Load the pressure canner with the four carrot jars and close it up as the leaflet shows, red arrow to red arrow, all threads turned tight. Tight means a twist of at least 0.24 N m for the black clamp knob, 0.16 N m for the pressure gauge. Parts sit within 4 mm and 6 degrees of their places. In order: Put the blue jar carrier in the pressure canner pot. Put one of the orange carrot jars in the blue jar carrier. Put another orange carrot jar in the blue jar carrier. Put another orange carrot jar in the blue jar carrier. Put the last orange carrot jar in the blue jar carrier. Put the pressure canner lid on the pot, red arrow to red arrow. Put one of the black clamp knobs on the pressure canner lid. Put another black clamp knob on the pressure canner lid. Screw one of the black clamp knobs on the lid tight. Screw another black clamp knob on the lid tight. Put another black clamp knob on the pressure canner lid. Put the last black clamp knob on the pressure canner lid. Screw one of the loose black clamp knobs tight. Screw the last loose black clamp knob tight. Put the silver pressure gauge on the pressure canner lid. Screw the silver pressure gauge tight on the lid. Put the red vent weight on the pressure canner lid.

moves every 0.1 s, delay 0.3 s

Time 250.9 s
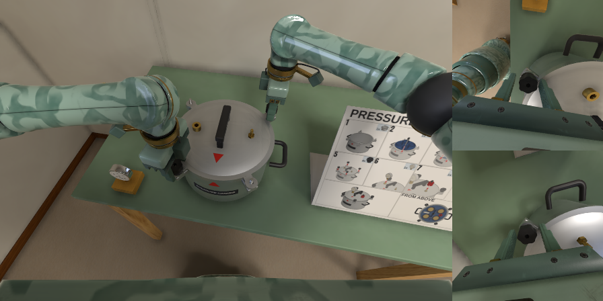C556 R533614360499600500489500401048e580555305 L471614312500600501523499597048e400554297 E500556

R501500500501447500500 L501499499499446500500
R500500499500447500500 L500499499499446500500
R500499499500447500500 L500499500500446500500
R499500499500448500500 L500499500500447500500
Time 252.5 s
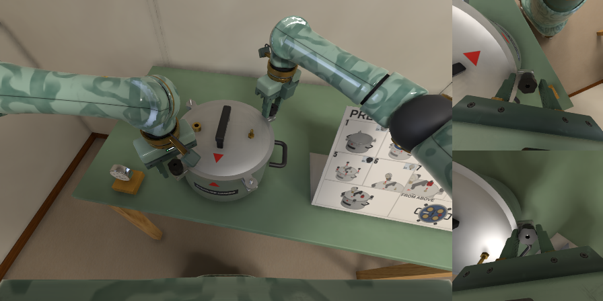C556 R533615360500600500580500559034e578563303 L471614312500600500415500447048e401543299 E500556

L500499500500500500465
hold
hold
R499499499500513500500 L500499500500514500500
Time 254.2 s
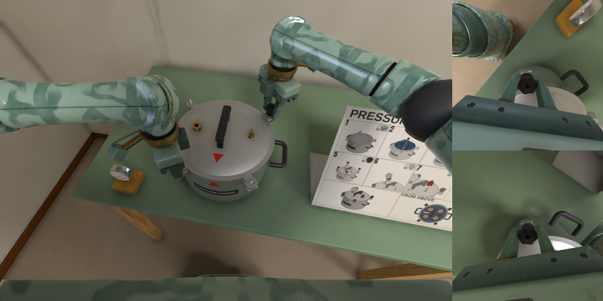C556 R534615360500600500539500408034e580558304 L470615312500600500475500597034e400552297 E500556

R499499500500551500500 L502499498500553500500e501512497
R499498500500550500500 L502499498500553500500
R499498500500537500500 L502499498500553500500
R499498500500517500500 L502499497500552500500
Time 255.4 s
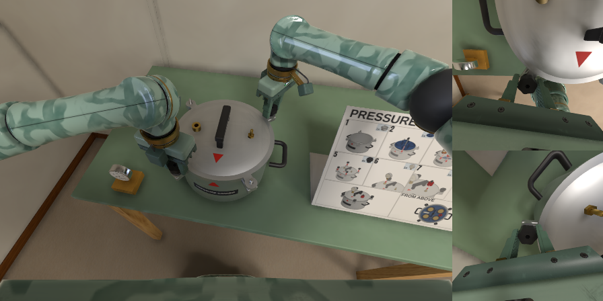C556 R533615360500600500429500429034e580553305 L470615313500600501588500452034e400564294 E500556

R499498500500525500500 L500498497500529500500
R500498500500522500500 L499498498500522500500
R499498499501517501500 L499498498500517500500
R499498499501512501500 L499498498500513500500
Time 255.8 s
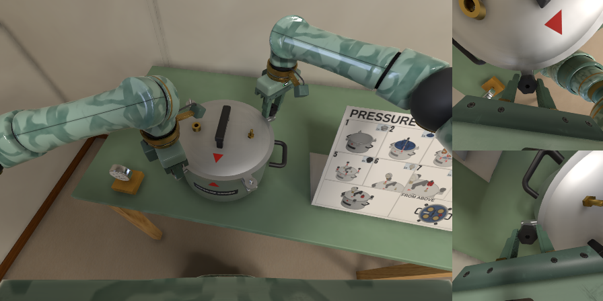C556 R533615360500600500417500444034e580553305 L471615312500600500541500409034e401568292 E500556

R499498499500508500500 L499498498500509500500
hold
R499498499500503500500
hold
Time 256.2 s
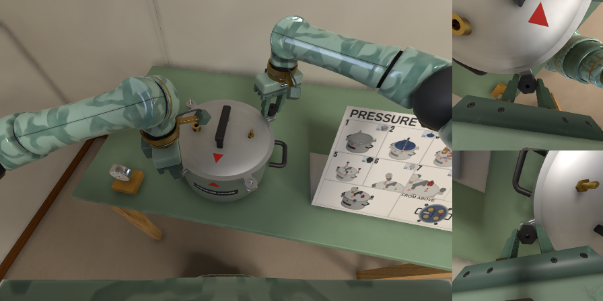C556 R533615360499600500408500461034e581552305 L471615312501600500522500402035e401570291 E500556

R499498499500502500512 L500498498500502500511
hold
R500499499
R501493500 L498493500500500501500
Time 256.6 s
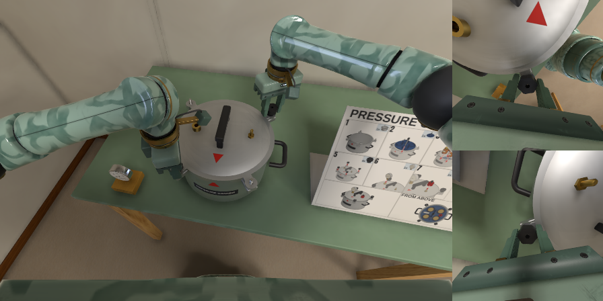C556 R533615360500600500407500463035e580552305 L471615312501600500521500402035e401570291 E500556

R501482500500500500509 L494482501500498500500
R500470499 L481481504500491500500
R500461499500500500505 L464491509500482500503
R500462500 L453500512500477500500
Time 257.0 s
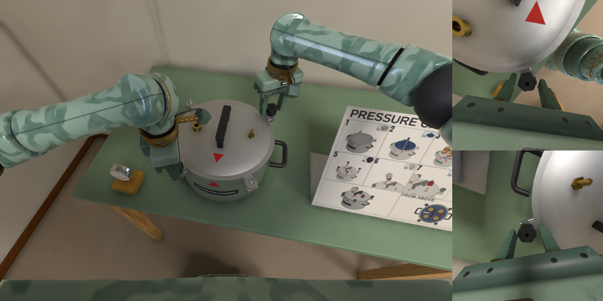C556 R533612360500600500407500464055e581551305 L470612312500600500520500402046e401569292 E500556

R500471500 L451505513500476500500
R500483499 L451506513500476500500
R501493499 L451506513500476501503
R500498500 L450507513500475501500
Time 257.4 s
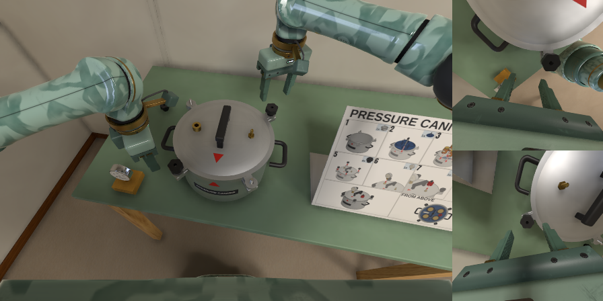C556 R533597360499600500407500464060e582543306 L454609317501600500545500411049e391563287 E500556

L451507513500476500500
L450507513500476500500
L450506513501476501503
L451506513501476501500
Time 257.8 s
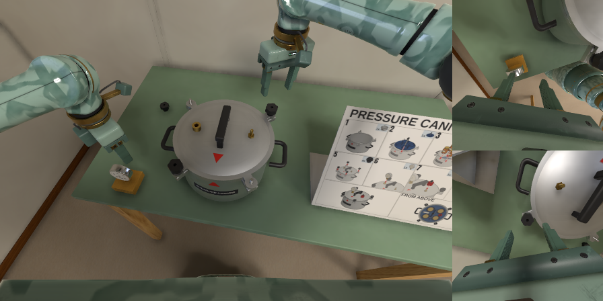C556 R533594360499600500407499464060e582541306 L433612323500600500575500433052e379560276 E500556

L451506513500475500500
L451508513500475500500
L451511513500475501503
L454514512501476501500
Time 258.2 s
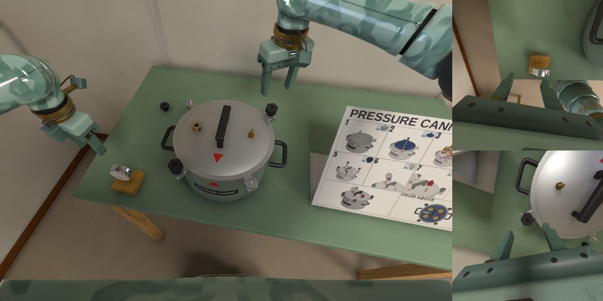C556 R533594360499600500407499464060e582541307 L411615329500600500593500464055e373558268 E500556

L454518512501475501500
L457522511501475501500
L460526511501475501500
L467525509500479500500
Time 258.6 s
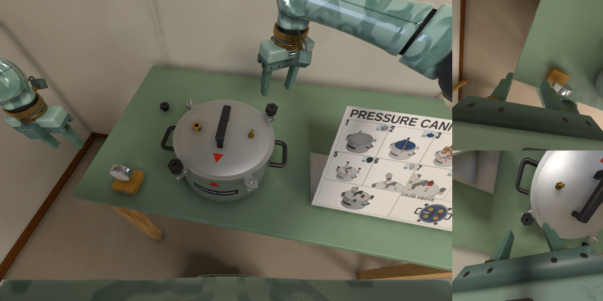C556 R533594360499600500407499464060e582541306 L390621334500600500600500502058e371557265 E500556

L477520507500485500503
L487512504501491501500
hold
L500500500
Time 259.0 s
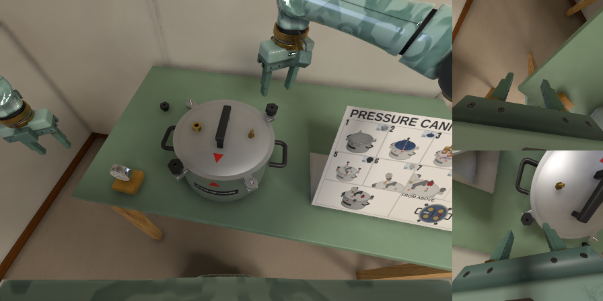C556 R533594360499600500407499464060e582541306 L374632338500600499594500535060e374561267 E500556

hold
L501500500
hold
hold
hold
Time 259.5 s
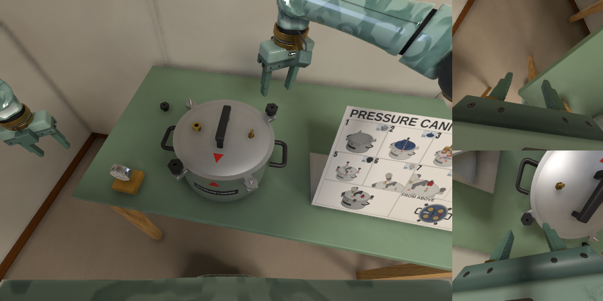C556 R533594360499600500407499464060e582541306 L372634339499600500592501540061e375562268 E500556

hold
hold
L501499500
hold
L500499500
L500499500
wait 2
B502499497
B506498491
R501500500 B510496485
B513494479
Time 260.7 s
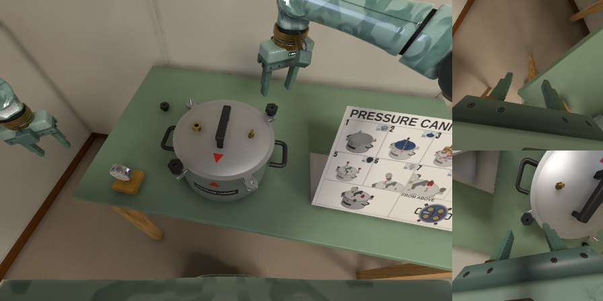C556 R533594360499600500407499464060e582541306 L372634339499600500592501540061e375562268 E500556

B516493474
B519492470
B521491467
B522490465
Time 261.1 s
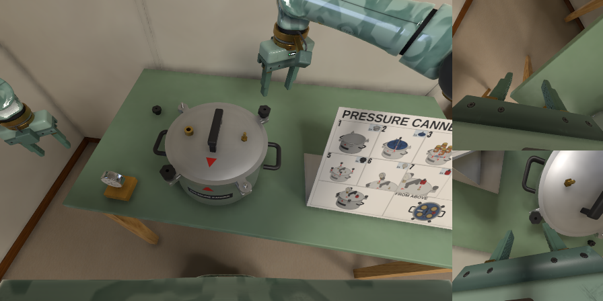C556 R533594360500600500407500464060e582541306 L372634339499600500592500540061e375562268 E500556

B524489463
B524489462
B523490463
B523490464
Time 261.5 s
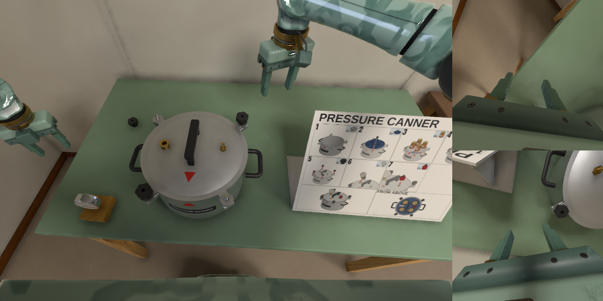C556 R533594360500600500407500464060e582541306 L372634339499600500592500540061e375562268 E500556

B521490466
B519491470
B517493474
B514494478
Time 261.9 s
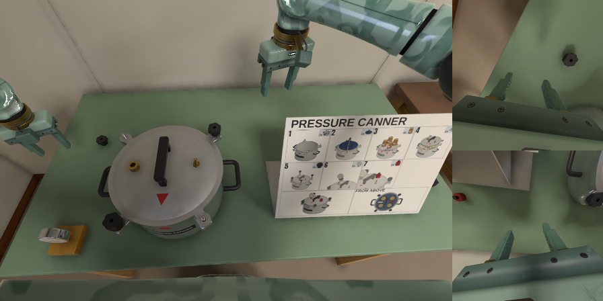C556 R533594360499600500407499464060e582541306 L372634339499600500592501540061e375562268 E500556

B510496483
B506497490
B503499495
hold
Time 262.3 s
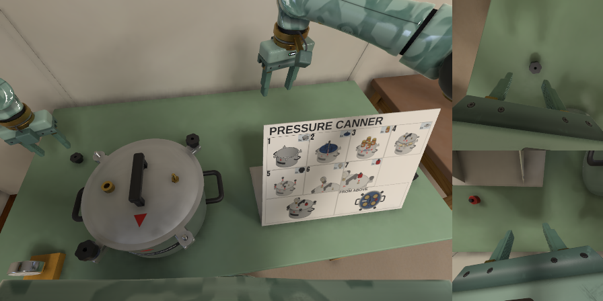C556 R533595360499600500407499464060e582541306 L372634339499600500592501540061e375562268 E500556

hold
hold
hold
R502486499500498500500 L500507498
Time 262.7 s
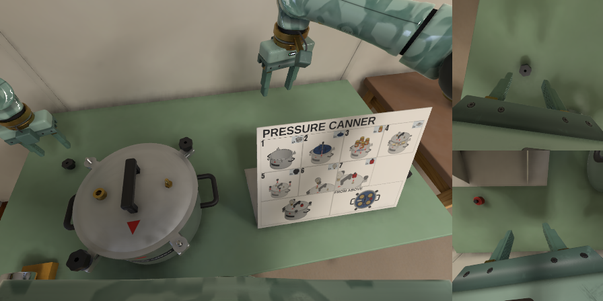C556 R533594360499600500407499464060e582541306 L372634339499600500592501540061e375562268 E500556

R505473498500496500500 L499515497500499500500
R517467495500491500500 L498516497
R530468491500487500500 L499513497500499499500
R543478488500486500500 L500507498
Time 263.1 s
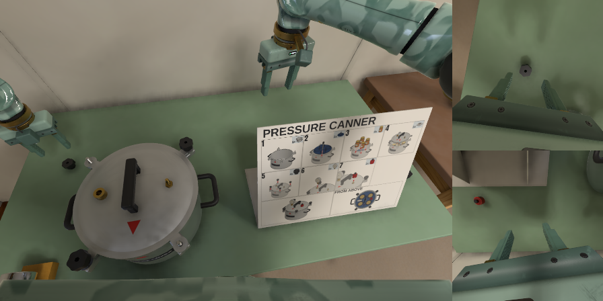C556 R533592360500600500407499463060e582540306 L372635339499600500592500540061e375563268 E500556

R550491485499485500500
R552498485499485500500
R552500485500485500500
R553501484500485500500
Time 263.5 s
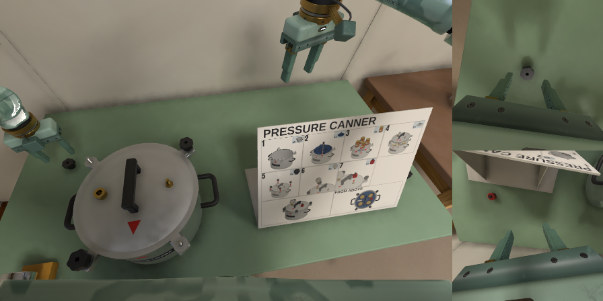C556 R545580357500600500414500448060e593534302 L372641338500600500591500541061e377565269 E500556

R552501484499485499500
R551500485499485499500
R552500485499485500500
R552500485500485500500
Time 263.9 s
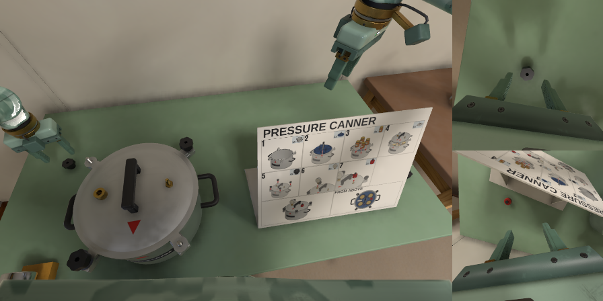C556 R568580350499600501428500430060e610536292 L372641338500600500591500541061e377565269 E500556

R551501485500485499500
R551500485500485499500
R552500485500485500500
R552501485500485500500
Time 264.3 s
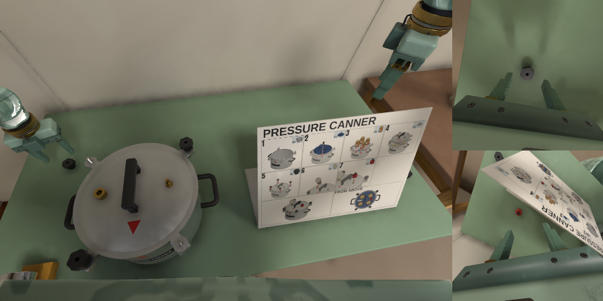C556 R590580344499600500446500416060e622539280 L372641338500600500591500541061e376565269 E500556

R551502485499485500500
R551504485499485499500
R550509485500484499500
R546520486500484500500
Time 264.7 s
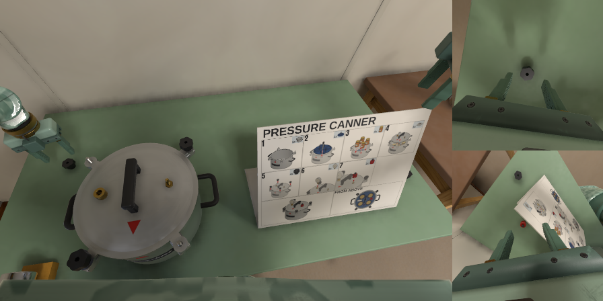C556 R612580338499600500466500406060e629540269 L371641338500600500591500541061e376565269 E500556

R539530488500484500500
R529540491501486500500
R519547494501488499500
R510551497500490499500
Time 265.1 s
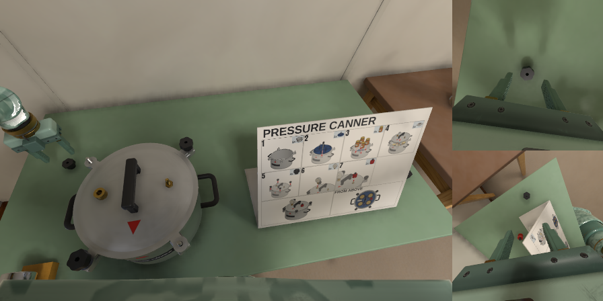C556 R633585331499600499489499401060e633542260 L372641338500600500591500541061e376565269 E500556

R503552499500491500500
R500553500501492500500
R499553500501492500500
R499552499500493500500
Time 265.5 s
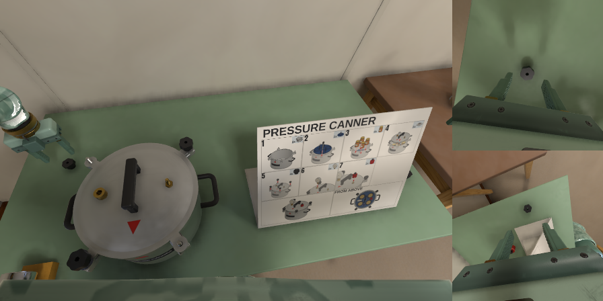C556 R642604329500600499507499400060e634547257 L371641338500600500591500541061e376565269 E500556

R499549500500493499500
R498540500501494499500
R498529500501496500500
R499515500
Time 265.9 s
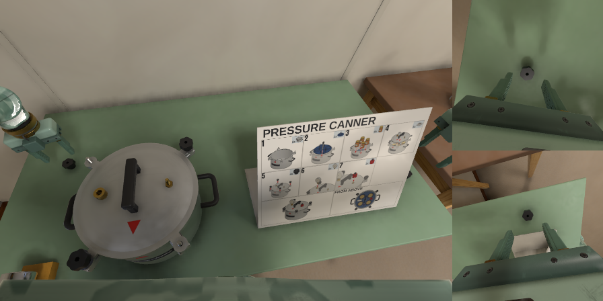C556 R643628329499600499519499402060e631555260 L371641338500600500591500541061e376565269 E500556

hold
hold
hold
hold
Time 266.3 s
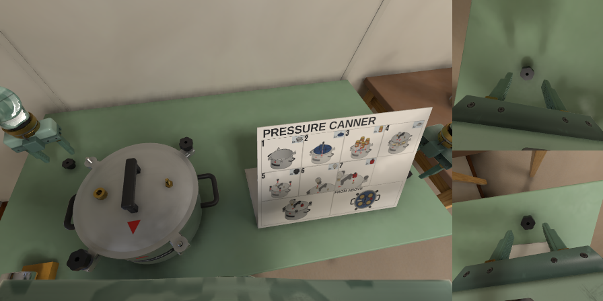C556 R642641329500600500525500403060e628561262 L371641338500600500591500541061e376565269 E500556

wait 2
R500508499 L500509499
R501517498500500500493 L501518498500500501492
R500522498 L501523498
R500522499500500500488 L500523498500500500486
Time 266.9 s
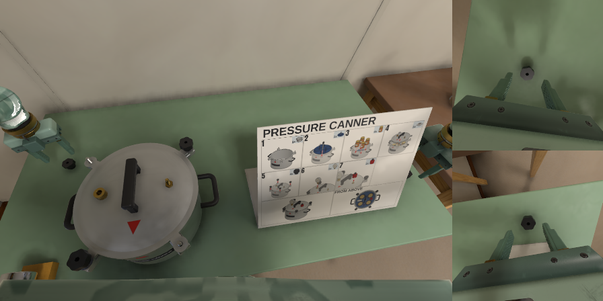C556 R642641329500600500525500403060e628561262 L371641338500600500591500541061e376565269 E500556

R500519499 L499521498
R500514499 L500515500
R500507500 L500507500
R500502500
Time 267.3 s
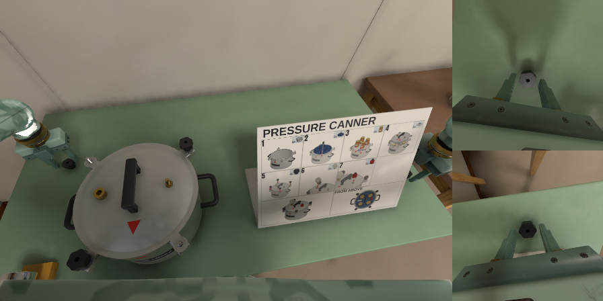C556 R642650328500600500525500403047e626566264 L372651337500600499591500541047e379569270 E500556

hold
R500499499500500500460 L500500499500500501460
R500499500500500500460 L500500500500500500460
R500500500500500500465 L500500500500500500461
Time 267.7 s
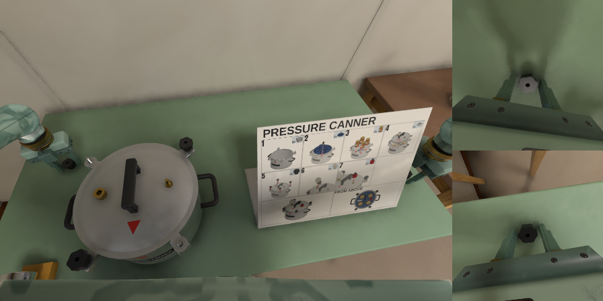C556 R642653328500600500525500403047e624568265 L372654337500600500591500541047e381571271 E500556

hold
hold
hold
R500486500 L503488500500498500500
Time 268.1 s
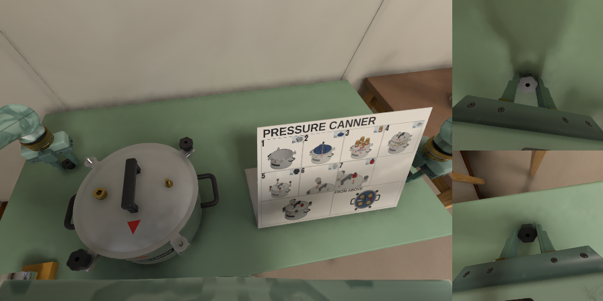C556 R643653328500600500525500403035e624568265 L372654337500600500591501541034e381571271 E500556

R500471500500499500500 L509476501500494500500
R500458499500496500500 L518473504500488500500
R500451499500493500500 L526478507500483499500
R501446500500491500500 L531481509500479499500
R500445500499491501500 L533481509500477499500
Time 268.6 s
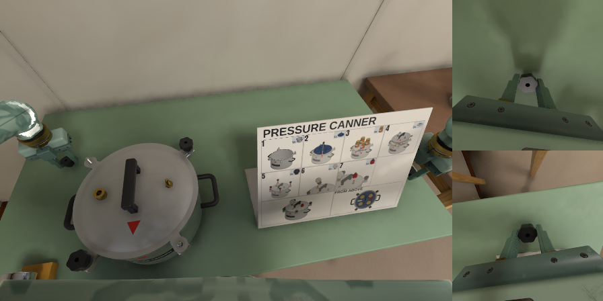C556 R643647328500600500525500403035e626565263 L373649338499600500589501545034e379569269 E500556

R500445500499491501500e508476495 L533481509500477499500
R500445500500491500500 L532482508500478499500
R500445500500491500500 L528485507500481500500
R499445500499491501500 L522488506500485500500
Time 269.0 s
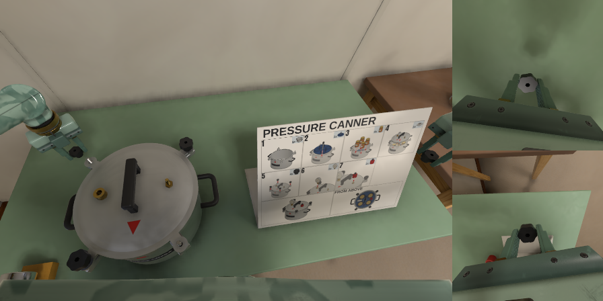C556 R643625328500600500537500407035e632555258 L386640341500600500572500569034e379567271 E500556

R498445499499490501500 L512493503500491500500
R495446499500489500500
R488449498500486500500
R479451497499483500500
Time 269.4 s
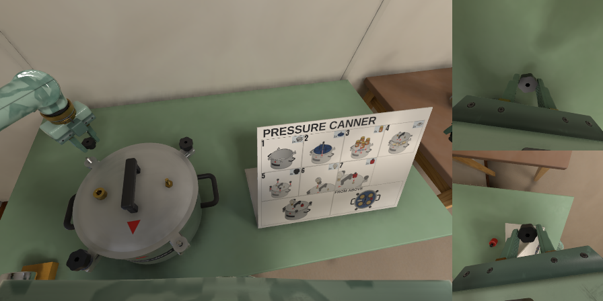C556 R642602328500600500549500413035e634547256 L398634344500600500550500586034e380565275 E500556

R468458495499481500500
R459466494500479501500
R453477492500477501500
R449485491499477501500
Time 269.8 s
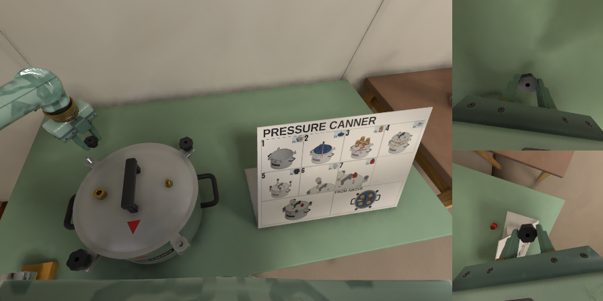C556 R637580327501600500565500424035e634541257 L399633345500600500548500588034e381565275 E500556

R447490491499477501500
R446492491499477501500
R446493491499477501500e494493514
R446493491499477501500e493489516
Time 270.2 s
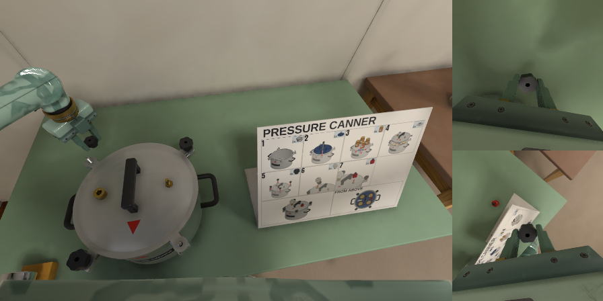C556 R618569324501600500586500449035e634538258 L399633345500600500548500588034e381565275 E500556

R445493491500477501500e491488519
R445493491500478501500e488490523
R446493491499478501500e485489526 L500499500
R446493491499477501500e482488528 Le500497501
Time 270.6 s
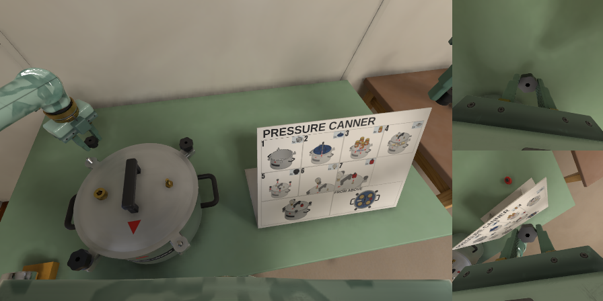C556 R596566321501600500598499481035e632536264 L398633345500600500548500588034e381565275 E500556

R446494491500477501500e479485528
R447498491500476501500
R454513492500477500500
R463528493499478500500
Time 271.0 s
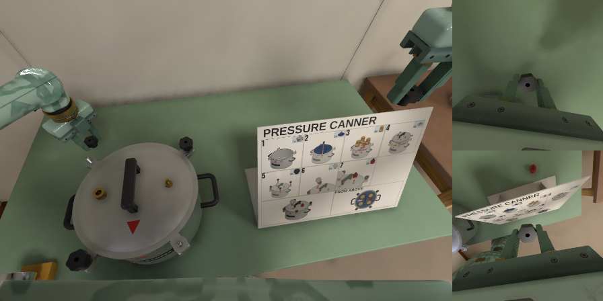C556 R573563317501600500599499514035e626531274 L399633344500600500548500588034e381565275 E500556

R478531496499484501500
R491525498500491501500
R498514498500496501500
R500504499
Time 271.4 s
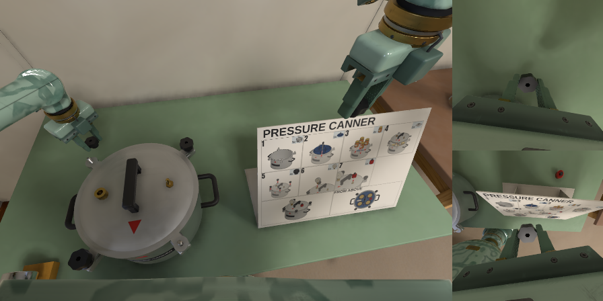C556 R553569314502600500588499547035e617532286 L399634345500600500548500588034e381565275 E500556

hold
R500500500
hold
B496503500
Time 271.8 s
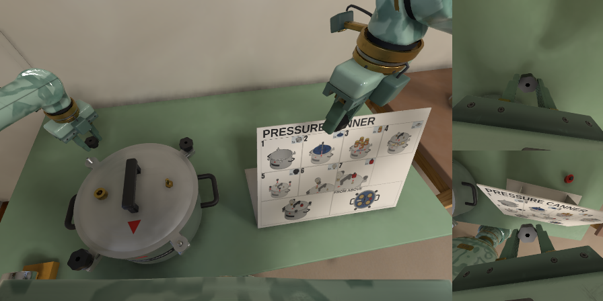C556 R551575313500600500584500554035e616538287 L399634345500600500548500588034e381565275 E500556

B489509500
B481516500
L498499498500500499500 B474521500
B468525500
B465528500
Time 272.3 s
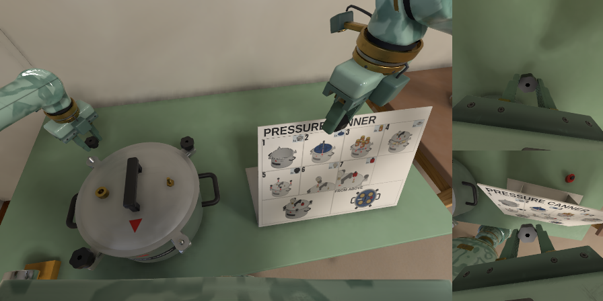C557 R551576313500600499584500554035e615538286 L398634344499600500548500588034e380565275 E500556

B464530500
B463530501
B464529501
B468527500
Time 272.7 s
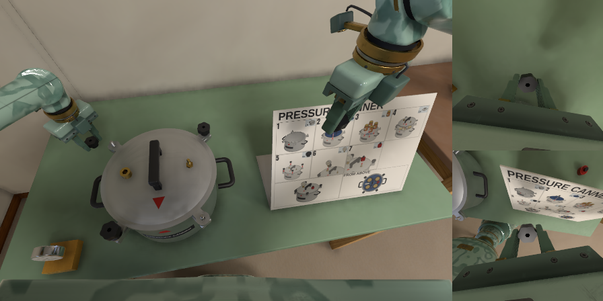C556 R551576314500600499584500554035e615538287 L398634345500600500548500588034e381565276 E500556

B473523500
B479517500
B486511500
hold
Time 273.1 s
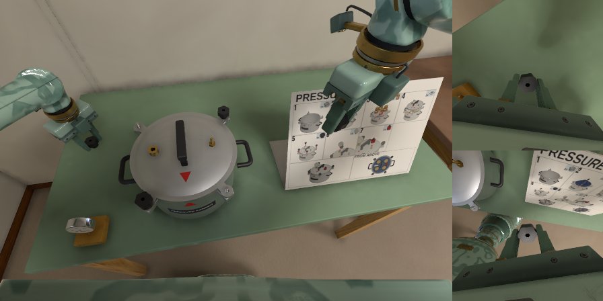C556 R551575314501600500584500554035e616538288 L399634345500600500548500588034e381565276 E500556

hold
hold
hold
hold
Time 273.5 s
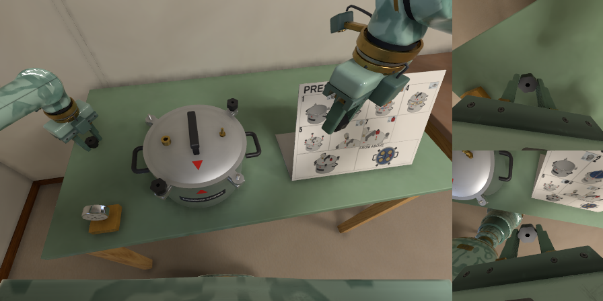C556 R551575314501600500584500554035e616538288 L399634345501600500548500588034e381565276 E500556

R491506497500495500500 L509492501500494500500
R482514496500489500500 L520484505500487500500
R473522495500484500500 L529477508500481500500
R467526493500480500500 L535472508500477500500
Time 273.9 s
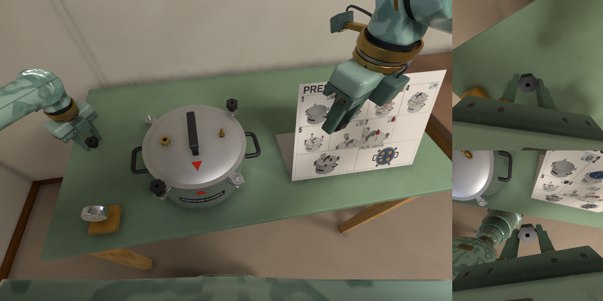C556 R551575314500600499584500554035e616538287 L399634345500600500548500588034e381565276 E500556

R464528491500478501500 L538469509500474500500
R464528492501478501500 L537469509499474500500
R463529492501478501500 L539469510499474499500
R463528492500478501500 L539469510500474499500
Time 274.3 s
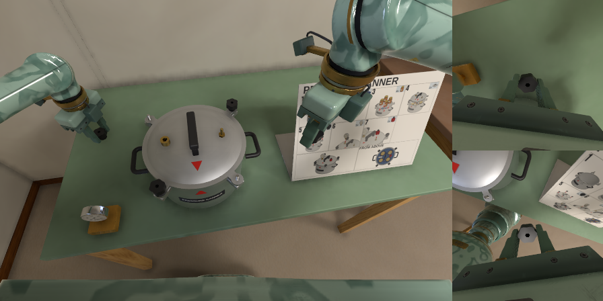C556 R540584311501600499569500572035e607545293 L410625348500600501523499597034e383562280 E500556

R464527492500479501500 L539469510500473500500
R466527492501480500500e467533502 L539472509500473500500
R474522493501484500500 L539483509500473500500
R481514495500489501500 L538496509500473500500
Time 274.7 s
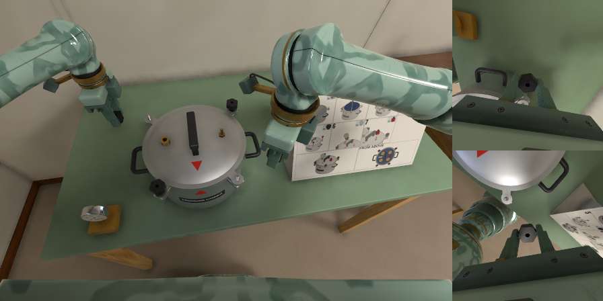C556 R524597308501600499542500591035e594558299 L427611352500600500485500599034e390557289 E500556

R491507498500494501500 L530506508500479500500
L521509505500485499500
L510507502500492499500
hold
